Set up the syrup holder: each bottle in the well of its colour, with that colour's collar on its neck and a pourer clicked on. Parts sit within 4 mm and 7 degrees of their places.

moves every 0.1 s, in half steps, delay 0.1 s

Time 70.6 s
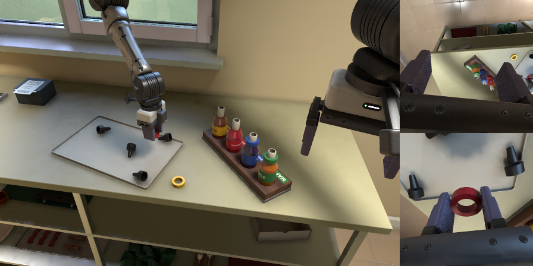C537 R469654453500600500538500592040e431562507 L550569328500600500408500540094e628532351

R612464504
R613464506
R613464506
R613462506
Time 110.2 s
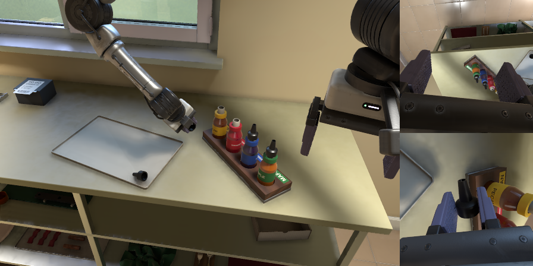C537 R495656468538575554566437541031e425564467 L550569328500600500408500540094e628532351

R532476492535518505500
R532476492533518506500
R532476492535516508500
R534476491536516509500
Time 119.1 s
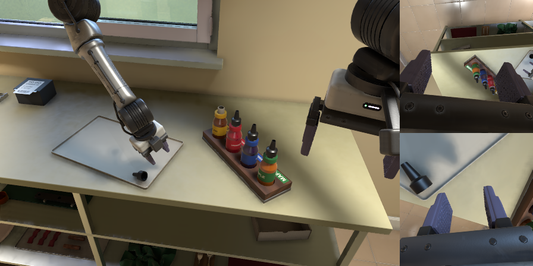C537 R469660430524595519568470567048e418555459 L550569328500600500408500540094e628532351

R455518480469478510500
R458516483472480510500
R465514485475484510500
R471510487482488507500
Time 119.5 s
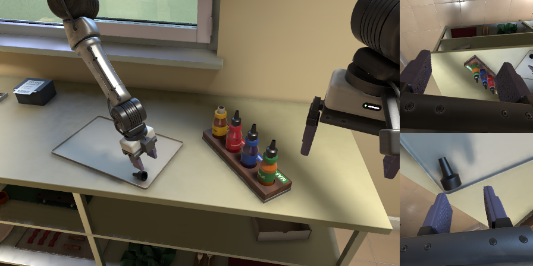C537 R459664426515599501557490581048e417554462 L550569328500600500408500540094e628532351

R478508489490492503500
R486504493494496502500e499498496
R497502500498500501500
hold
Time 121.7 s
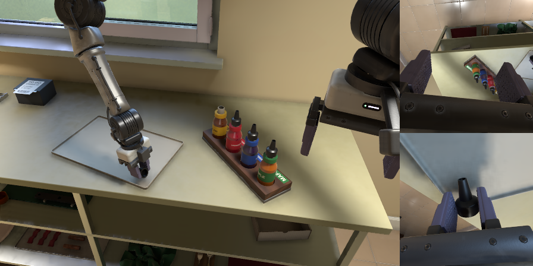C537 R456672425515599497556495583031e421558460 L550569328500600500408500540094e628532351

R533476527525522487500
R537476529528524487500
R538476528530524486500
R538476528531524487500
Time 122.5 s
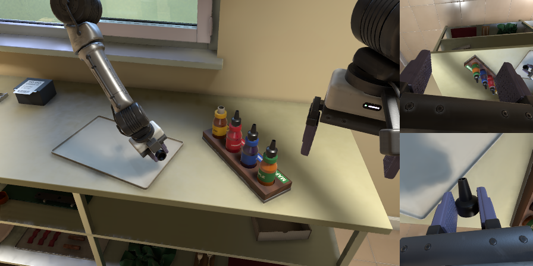C537 R471662436535590527574456551031e419556459 L550569328500600500408500540094e628532351

R537476529533522493500
R538476531533520493500
R538476528535520495500
R538476528535518495500
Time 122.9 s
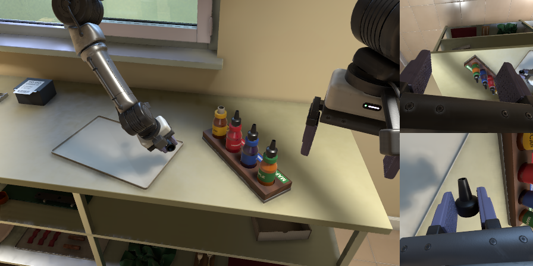C537 R480657443545578543578442524031e421558459 L550569328500600500408500540094e628532351

R537476529534518498500
R535476531534518498500
R537474529537516498500
R536474528537514498500
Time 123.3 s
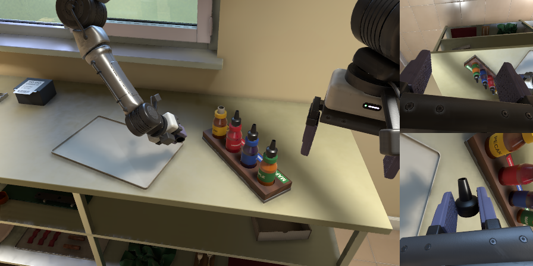C537 R486652448552567553578438502031e422559459 L550569328500600500408500540094e628532351

R537474526537514501500e512510493
R537474529537514501500e512510493
R536474528537512501500
R534474529538512502500
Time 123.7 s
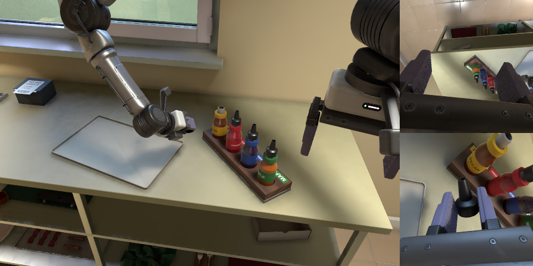C537 R494647454558551564577441478031e425561458 L550569328500600500408500540094e628532351

R536474528538510502500
R536474528538508502500
R534474526538508502500
R536474528539506504500
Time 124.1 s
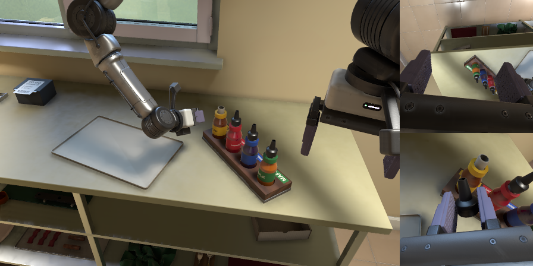C537 R501641460561534571576451458031e428564458 L550569328500600500408500540094e628532351

R536474528539506504500
R537472526539504504500
R534472526539502504500
R536476528539500504500e525516495
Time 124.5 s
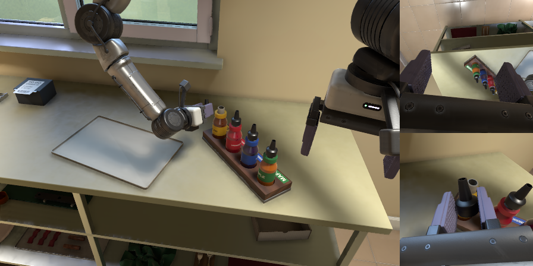C537 R509636465564515576575467443031e432568458 L550569328500600500408500540094e628532351

R536478528539500504500e527516496
R537480526539500504500
R536486528538498505500
R532496523532496505500
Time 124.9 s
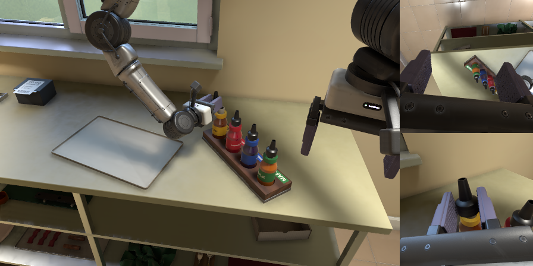C537 R516631471563494577576487436031e438571458 L550569328500600500408500540094e628532351

R524504517527496504500
R513512510520498502500
R507514505511500501500
R503510503
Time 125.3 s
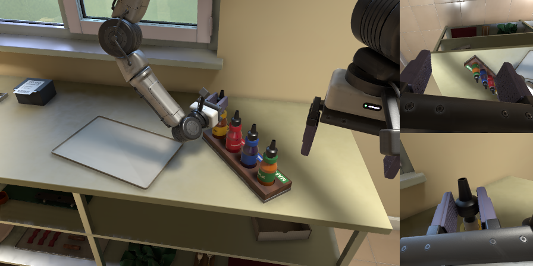C537 R521633474562482576578499437031e446576459 L550569328500600500408500540094e628532351

hold
hold
hold
R499510498
R499522498
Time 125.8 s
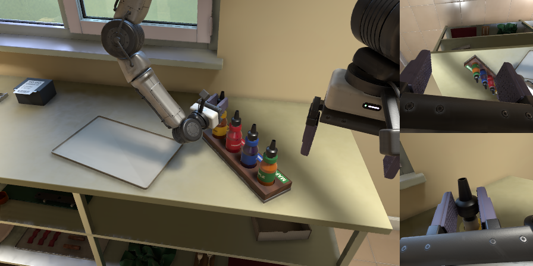C537 R521634474562482576577500437031e448577459 L550569328500600500408500540094e628532351

R500526500
R501522502
R500512500
hold
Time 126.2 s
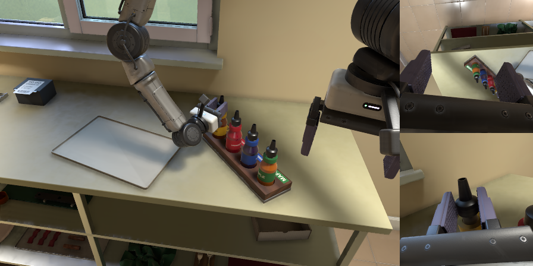C537 R521638474562482576577500437031e451578459 L550569328500600500408500540094e628532351

hold
R500500500
R500502500
R500510500
R500516500
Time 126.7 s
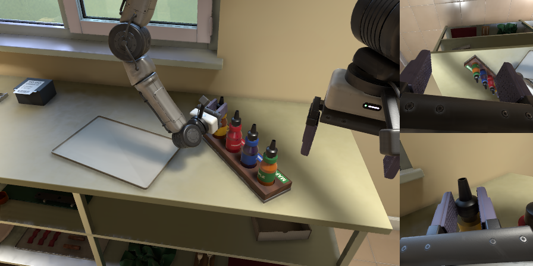C537 R521639474562482576577500437031e452579459 L550569328500600500408500540094e628532351

R499520498
R499522498
R499522498
R499520498497500505500
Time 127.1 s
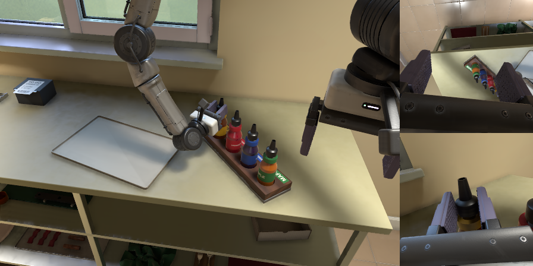C537 R521640474561478576578499437031e456580459 L550569328500600500408500540094e628531351

R499512498
R499504498
R499496498
R499488498
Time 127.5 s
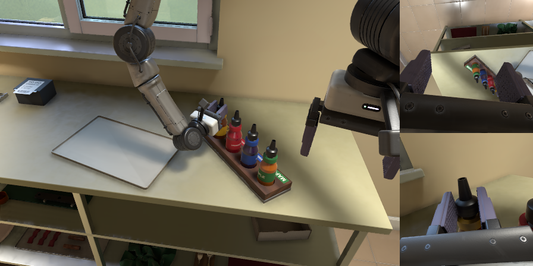C537 R521640474561480576578500437031e455580459 L550569328500600500408500540094e628532351

Re482490494
hold
R499498498
hold
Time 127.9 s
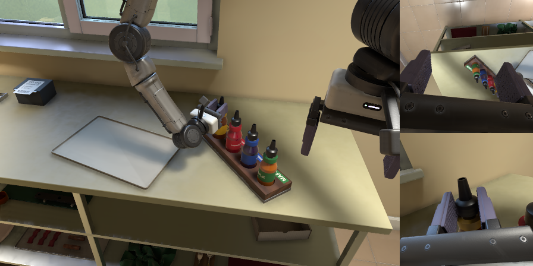C537 R521639474562481576578500437031e452579458 L551569328500600500408500540094e628532351

hold
R497506500502500499500
R497512500505500496517
R499510498
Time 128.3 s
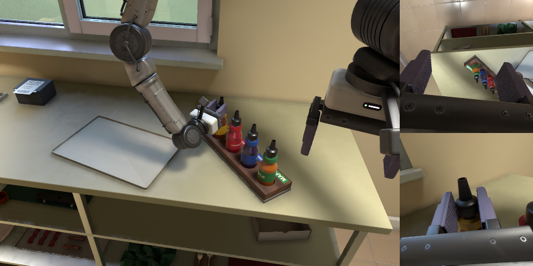C537 R520639474562480576578499437031e453579458 L550569328500600500408500540094e628532351

hold
hold
hold
hold
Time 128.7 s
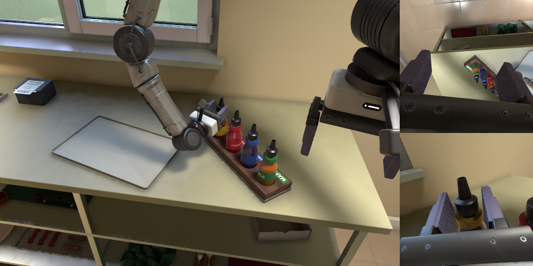C537 R520640474561479576578500437048e455580458 L550569328500600500408500540094e628532351

R500498500
R500484500
R498466501
R491442502
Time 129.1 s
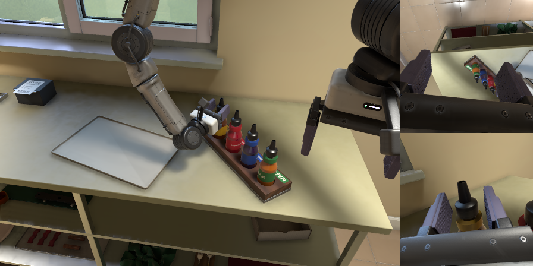C537 R521638474561479576578499437048e454579458 L551569328500600500408500540094e628532351

R478424502
R453422505e412454510
R424430508501500502540e408446514
R401450511503500500540e416444520
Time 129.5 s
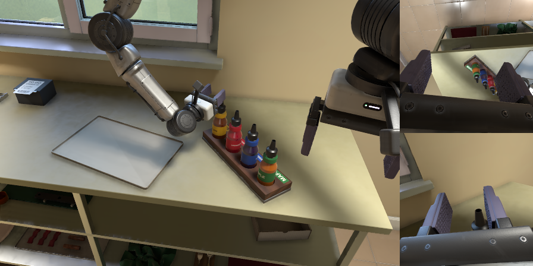C537 R514624475561479576578499437048e439573460 L551569328500600500408500540094e628532351

R392468513502500499540
R399480513502500499540
R414484511500500500540
R437488508
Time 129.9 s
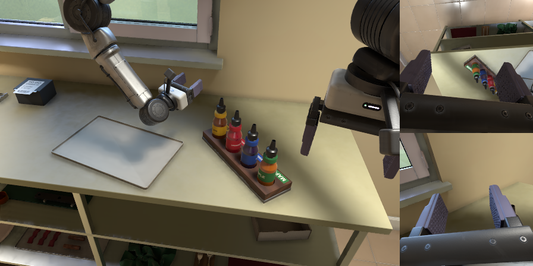C537 R493617477562479576578500437067e424562465 L550569328500600500408500540094e628532351

R457494504
R478498502
hold
hold
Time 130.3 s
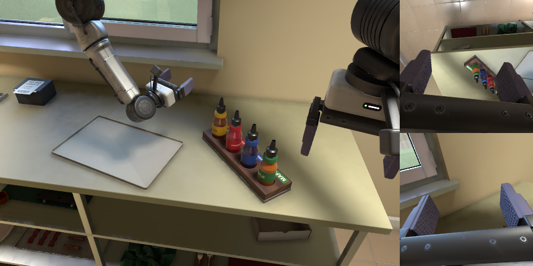C537 R486616478562479576578500437094e419558468 L550569328500600500408500540094e628532351

hold
hold
hold
hold
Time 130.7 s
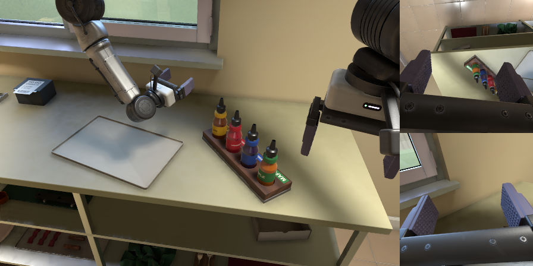C537 R486616478562479576578500437094e419558468 L550569328500600500408500540094e628532351

hold
hold
hold
hold
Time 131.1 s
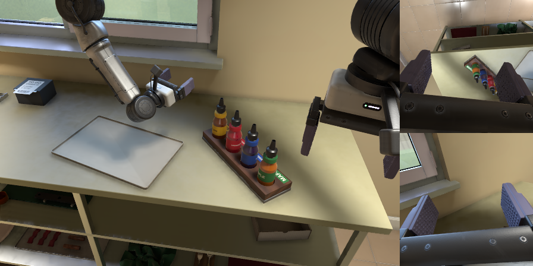C537 R486616478562479576578500437094e419558468 L550569328500600500408500540094e628532351

done
